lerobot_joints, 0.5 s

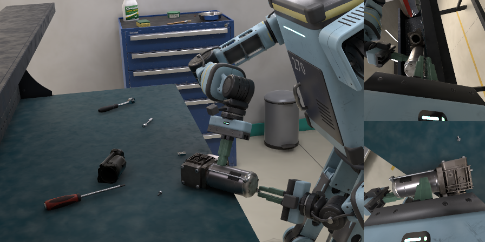R joints 81 11 -90 113 -138 81 55, 372 83 85, 32 31 -90, 72 -69 2, 0. L joints -11 41 -35 110 14 29 65, 269 133 2, 71 -70 2, 29 27 -92, 7. Torso joints 468. Base. Camera 655 1385 697, -13 -93 -34, -99 15 -5
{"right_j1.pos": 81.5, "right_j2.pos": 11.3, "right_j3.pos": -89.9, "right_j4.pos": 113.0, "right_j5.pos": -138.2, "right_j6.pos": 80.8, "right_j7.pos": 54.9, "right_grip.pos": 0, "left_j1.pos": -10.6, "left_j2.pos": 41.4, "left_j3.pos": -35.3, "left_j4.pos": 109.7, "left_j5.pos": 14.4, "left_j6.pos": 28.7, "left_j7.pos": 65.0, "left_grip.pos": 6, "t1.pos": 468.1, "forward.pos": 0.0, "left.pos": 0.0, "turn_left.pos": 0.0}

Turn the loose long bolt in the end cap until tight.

{"right_j1.pos": 80.8, "right_j2.pos": 11.1, "right_j3.pos": -90.7, "right_j4.pos": 111.7, "right_j5.pos": -138.4, "right_j6.pos": 80.0, "right_j7.pos": 54.5, "right_grip.pos": 0, "left_j1.pos": -14.9, "left_j2.pos": 35.4, "left_j3.pos": -26.7, "left_j4.pos": 109.3, "left_j5.pos": -5.0, "left_j6.pos": 27.9, "left_j7.pos": 37.3, "left_grip.pos": 0, "t1.pos": 468.0, "forward.pos": 0.0, "left.pos": -0.1, "turn_left.pos": 0.0}
